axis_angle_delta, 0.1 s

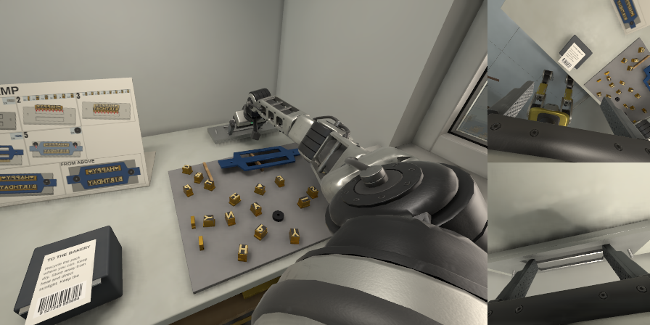R 536 -703 892, 53 -37 -76, 54 84 -2, 106. L 401 -44 1276, 0 0 -100, 0 -100 0, 110. Base. Head -55 35. Camera 91 -73 1278, 47 -67 -58, -82 -58 0

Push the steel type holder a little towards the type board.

right position: 0.2 1.7 -0.4; rotation: 0.86 0.16 0.49 2.3; gripper: 11.0
left position: 0.0 0.1 0.0; rotation: -1.00 -0.01 0.01 0.1
base: 0.0 0.0 0.0
